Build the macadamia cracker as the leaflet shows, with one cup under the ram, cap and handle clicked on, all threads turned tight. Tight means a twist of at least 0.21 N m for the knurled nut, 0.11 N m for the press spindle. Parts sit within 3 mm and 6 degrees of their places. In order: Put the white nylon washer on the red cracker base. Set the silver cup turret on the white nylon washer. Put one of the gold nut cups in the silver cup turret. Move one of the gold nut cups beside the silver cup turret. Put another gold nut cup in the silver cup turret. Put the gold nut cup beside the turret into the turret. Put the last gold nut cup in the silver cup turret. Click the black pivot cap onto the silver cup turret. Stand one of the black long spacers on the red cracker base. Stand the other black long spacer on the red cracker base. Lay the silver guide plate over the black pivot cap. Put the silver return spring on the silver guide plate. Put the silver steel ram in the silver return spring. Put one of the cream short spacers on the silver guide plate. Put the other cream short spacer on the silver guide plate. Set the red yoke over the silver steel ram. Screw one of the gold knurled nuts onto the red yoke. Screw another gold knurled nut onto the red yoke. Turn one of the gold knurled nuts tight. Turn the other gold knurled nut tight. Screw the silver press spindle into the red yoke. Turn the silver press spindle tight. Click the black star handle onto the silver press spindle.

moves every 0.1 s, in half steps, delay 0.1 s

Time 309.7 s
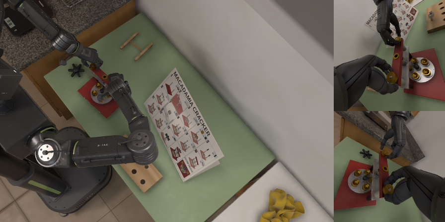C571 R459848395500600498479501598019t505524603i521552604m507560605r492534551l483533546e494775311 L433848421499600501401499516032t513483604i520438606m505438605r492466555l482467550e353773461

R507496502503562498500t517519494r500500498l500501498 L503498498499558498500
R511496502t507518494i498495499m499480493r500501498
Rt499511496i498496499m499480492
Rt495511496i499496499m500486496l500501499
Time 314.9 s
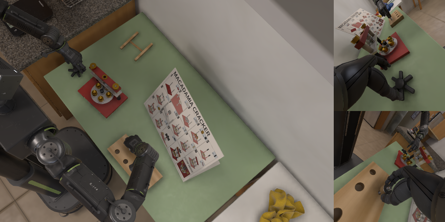C571 R479873332500600500434500575025t513519604i520557605m505557605r491534555l482533550e474793256 L407876432500600500414500551072t513503605i520418605m505418605r492466555l482467550e326794460

Rt500499500i500496500m500497500
Rt500505500i500499500m500498499
Rt501511498i499498499m500496498r500500498l501500498
R499490498t501517496i499496498m500495497
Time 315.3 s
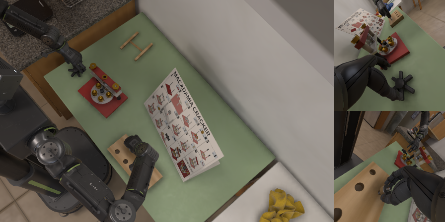C571 R478873332500600500434500575023t513519605i520555605m505555605r491534555l482533550e474793256 L407876432500600500414500551072t513503605i520418605m505418605r492466555l482467550e326794460

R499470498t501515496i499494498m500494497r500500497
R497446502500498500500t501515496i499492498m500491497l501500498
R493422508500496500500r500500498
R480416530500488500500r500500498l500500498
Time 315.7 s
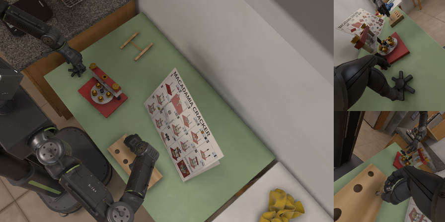C571 R479868332500600500434500575021t513521604i520554605m506555605r492534552l483533547e473793254 L407876432500600500414500551072t513503605i520418605m505418605r492466555l482467550e326794460

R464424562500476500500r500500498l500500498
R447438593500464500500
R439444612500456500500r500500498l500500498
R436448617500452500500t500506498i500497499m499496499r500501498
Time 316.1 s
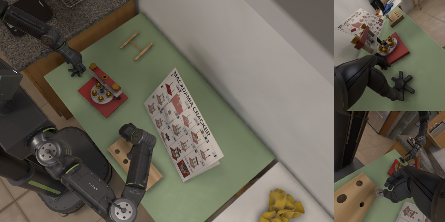C571 R473856343500600500424501565002t514533601i519548603m505547603r492534550l482533545e477792258 L407876432500600500414500551072t513503605i520418605m505418605r492466555l482467550e326794460

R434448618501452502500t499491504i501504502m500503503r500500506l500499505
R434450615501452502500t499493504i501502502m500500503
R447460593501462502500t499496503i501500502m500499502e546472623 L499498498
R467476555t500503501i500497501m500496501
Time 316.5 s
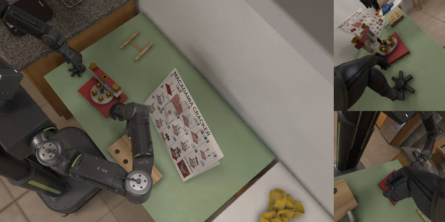C571 R463848362500600499409501542008t513528604i520550605m505547605r492534555l482532549e490787280 L407876433500600500414500551072t513503605i520418605m505418605r492466555l482467550e326794460

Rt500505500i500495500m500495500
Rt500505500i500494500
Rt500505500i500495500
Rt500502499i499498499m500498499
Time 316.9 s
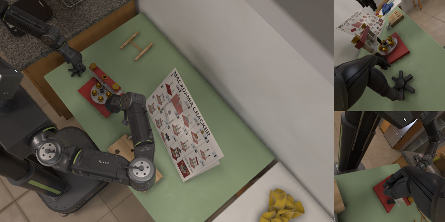C571 R460846366500600499407500536000t513533605i520544606m505542606r492534556l482532550e493785290 L407876433500600500414500551072t513503605i520418605m505418605r492466555l482467550e326795460

Rt500508497i499495498m500496498r500500499l500501499
R504506495500504503500t500507497i499497498m500497498
R515520486498514507500t500499500i501506501m500505500
R527536477495526514500t500489500i501514501m501514500l500500501
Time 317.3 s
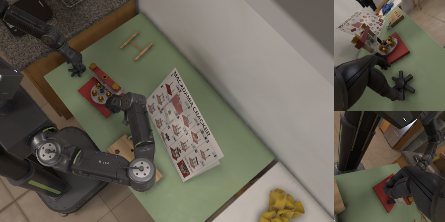C571 R460846366499600499407500537000t512534604i519540605m505541605r492534555l482533549e493785289 L407876433500600500414500551072t513503605i520418605m505418605r492466555l482467550e326795460

R540548470492534519500t500485500i501517501m500515500r500500501
R548558461490538523500i500514499m500512500
R555566450488538527500
R558568444485538527500
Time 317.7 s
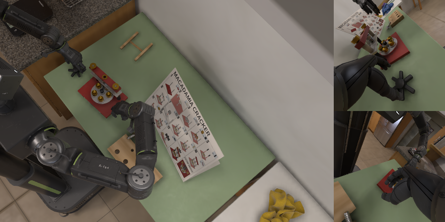C571 R467854361488599496416492554024t512521604i520557606m506557605r492534556l482533550e491789284 L407876433500600500414500551072t513503605i520418605m505418605r492466555l482467550e326795460

R550560447484538525500
R540550454483538523500
R532540463482538519500
R524534469482536516500
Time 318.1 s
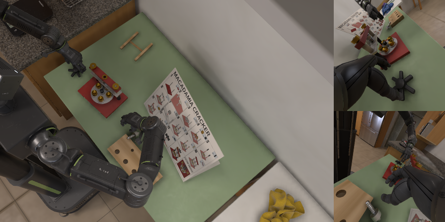C571 R474864353472596491431486571027t512519604i520559605m506559605r492534556l482533550e489794278 L407876432500600500414500551072t513503605i520418605m505418605r492466555l482467550e326795460

R519528475484532512500e496504491
R513524480487526510500e499502498
R510522487490518507500
R504518492494512505500
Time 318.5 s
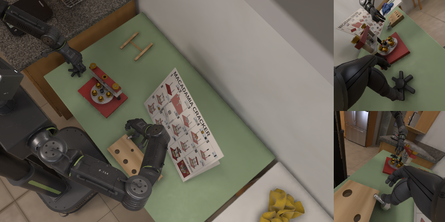C571 R477869349463592489446488583027t512519604i520559605m505559605r492534556l482533550e488795276 L407876432500600500414500551072t513503605i520418605m505418605r492466555l482467550e326795460

hold
hold
hold
hold
R501512502500498500500
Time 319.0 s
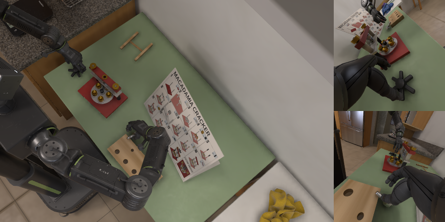C571 R478871349461591488449489585027t512519604i520559605m506559605r492534556l482533550e488796276 L407876433500600500414500551072t513503605i520418605m505418605r492466555l482467550e326795460

R502524503500496500500
R502538503500494500500
R501544502
R500542500
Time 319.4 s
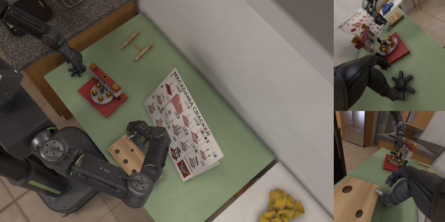C571 R478875349461591487447489584027t512519604i520559605m506559605r492534556l482533550e489797278 L407876433500600500414500551072t513503605i520418605m505418605r492466555l482467550e326795460

R496538498
R495528496
R495520496
hold
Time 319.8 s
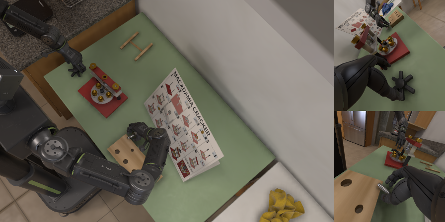C571 R478881349461591487447489584027t512519604i520559605m506559605r492534556l482533550e489800281 L407876433500600500414500551072t513503605i520418605m505418605r492466555l482467550e326795460

hold
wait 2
Rt500505500i500495500m500496500
hold
Ri500494500m500496501
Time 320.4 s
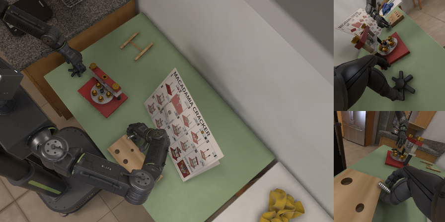C571 R478882349461591487447489584025t512520604i520558605m505558605r492534556l482533550e489800281 L407876433500600500414500551072t513503605i520418605m505418605r492466555l482467550e326795460

Rt500503501i500494500m500496501
Rt500503500i500494500m500495500
Rt500504500i500494500m500494500
Rt500505500i500494500m500494500
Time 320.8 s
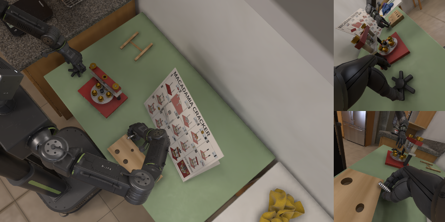C571 R478882349461591487447489584014t512525605i520550606m505552606r492534556l482533550e489800281 L407876433500600500414500551072t513503605i520418605m505418605r492466555l482467550e326795460

Ri500494500m500494500
Rt500502499i499497499m500498499
Rt501509497i498495497m499496497r500500499l501500499
Rt502517494i498493496m499494496r500500497l501500498
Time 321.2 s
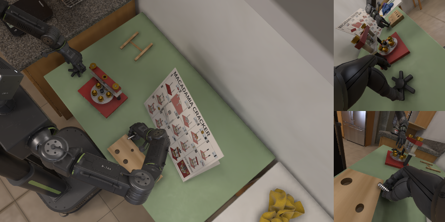C571 R478882349461591487447489584009t512526605i521546607m506548606r492534556l482533550e489800281 L407876433500600500414500551072t513503605i520418605m505418605r492466555l482467550e326795460

Rt502520492i498491496m499492496
Rt502519493r500500497l500500498
Rl500500498
Rr500500498
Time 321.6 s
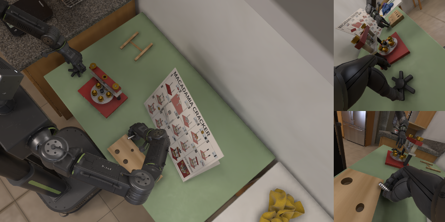C571 R478882349461591487447489584006t512528604i520546605m505547605r492534553l482533548e489800281 L407876433500600500414500551072t513503605i520418605m505418605r492466555l482467550e326795460

Rr500500498l501500498
hold
Rr500500498l500500498
Lt500497500i500502500m500503500
R500484500 Lt500495500i500504500m500505500
R501470502502498499500r500501499l500501499 L499494498500498500500t500495500i500504500m500505500
